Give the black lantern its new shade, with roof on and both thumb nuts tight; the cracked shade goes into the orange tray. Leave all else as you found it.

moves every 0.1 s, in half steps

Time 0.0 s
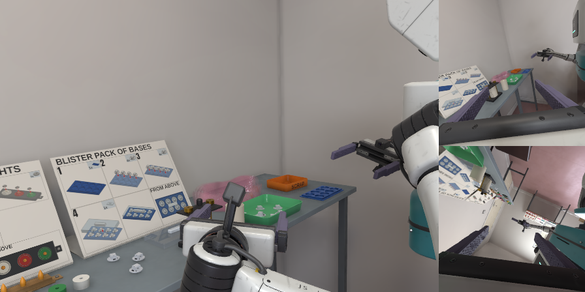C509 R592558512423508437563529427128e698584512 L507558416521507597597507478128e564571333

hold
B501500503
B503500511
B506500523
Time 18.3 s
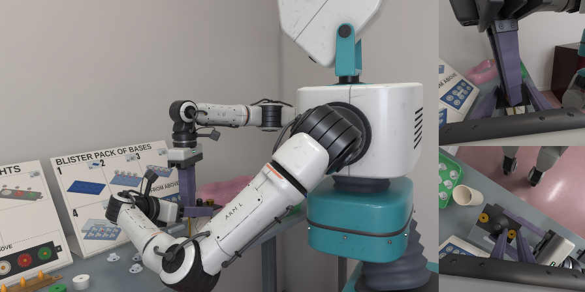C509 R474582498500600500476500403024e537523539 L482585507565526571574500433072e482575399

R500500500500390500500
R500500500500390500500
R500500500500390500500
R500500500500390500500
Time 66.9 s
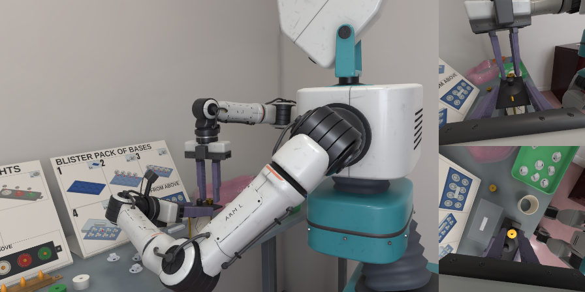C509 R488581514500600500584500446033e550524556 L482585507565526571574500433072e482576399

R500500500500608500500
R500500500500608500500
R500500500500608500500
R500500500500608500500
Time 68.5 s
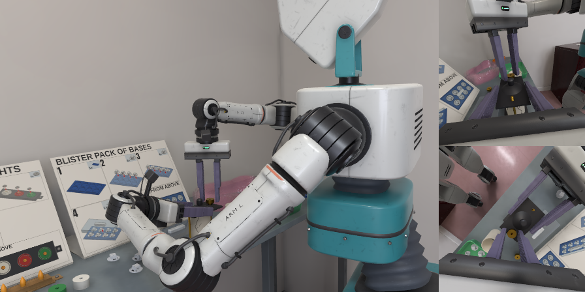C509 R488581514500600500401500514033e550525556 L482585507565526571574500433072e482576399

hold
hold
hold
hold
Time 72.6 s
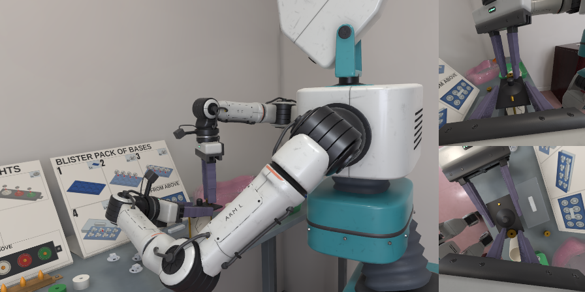C509 R488581514500600500471500596033e550523556 L482585507565526571574500433072e482576399

R500500500500608500500
R500500500500608500500
R499500498500608500500
R499500498500610500500
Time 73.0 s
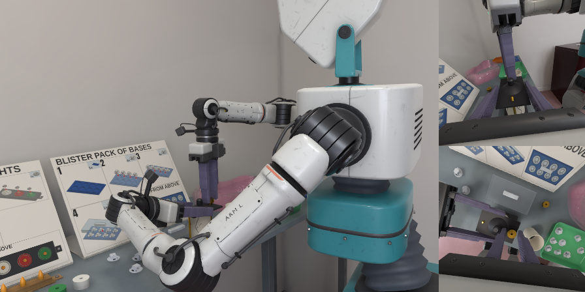C509 R488581514500600500558500581033e550523556 L482585507565526571574500433072e482576399

R500500500500610500500
R500500500500610500500
R500500500498610501500
R500500500498608501500
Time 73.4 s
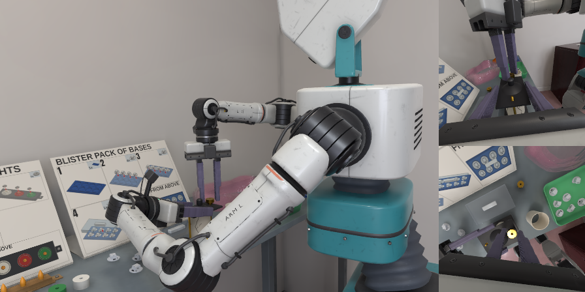C509 R488581514500600500597500522033e550523556 L482585507565526571574500433072e482576399

R500500500500608500500
R500500500500610500500
R500500500500610500500
R500500500500608500500
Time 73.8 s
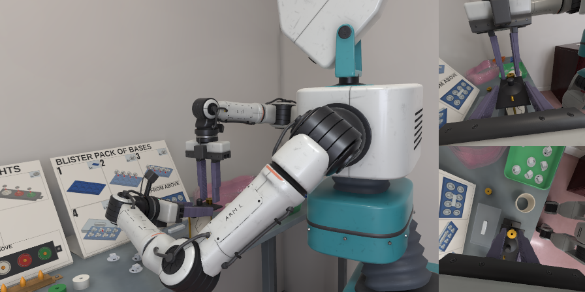C509 R488581514500600500577500436033e550524556 L482585507565526571574500433072e482576399

R500500500500608500500
R500500500500610500500
R500500500500610500500
R500500500500608500500
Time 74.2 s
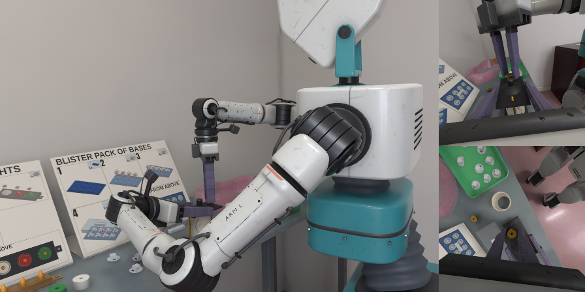C509 R488581514500600500505500400033e550524556 L482585507565526571574500433072e482576399

R500500500500608500500
R500500500500610500500
R500500500500610500500
R500500500500608500500
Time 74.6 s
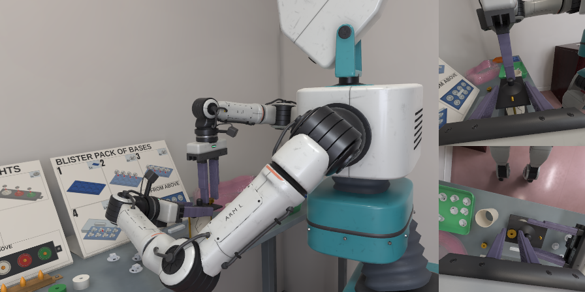C509 R488581514500600500438500421033e550524556 L482585507565526571574500433072e482576399

R502500499500608500500
R502500499500610500500
R500502500502610499500
R500502500500610500500
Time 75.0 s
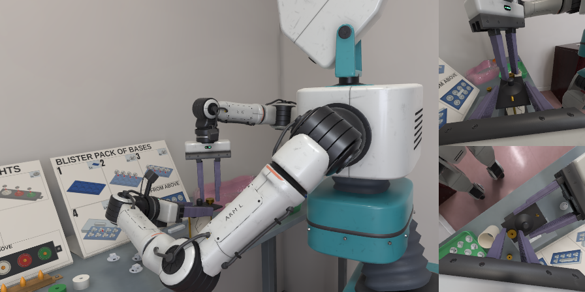C509 R488581514500600500400500492033e550525556 L482585507565526571574500433072e482576399

R500500500500608500500
R501498502500602500500
R500500500500564500500
hold
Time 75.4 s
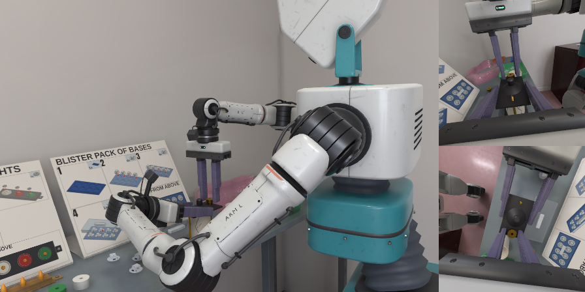C509 R488581514500600500417500556033e550525556 L482585507565526571574500433072e482576399

hold
R500500500500500500477
hold
hold
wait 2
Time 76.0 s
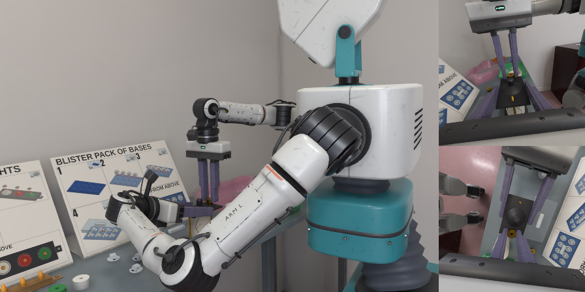C509 R488581514499600500418499557024e550525556 L482585507565526571574500433072e482576399

hold
R500500500500492500500
R500500500500456500500
R500500500500418500500
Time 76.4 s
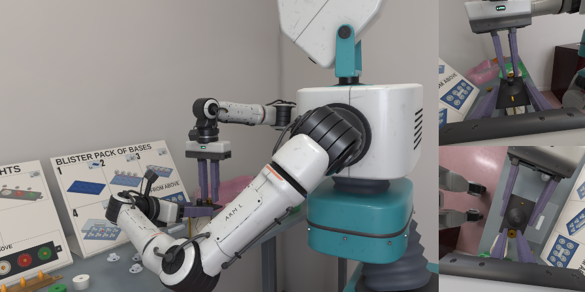C509 R488581514500600500415500552024e550525556 L482585507565526571574500433072e482576399

R500500500500400500500
R500500500500396500500
R500500500500396500500
R500500500500396500500
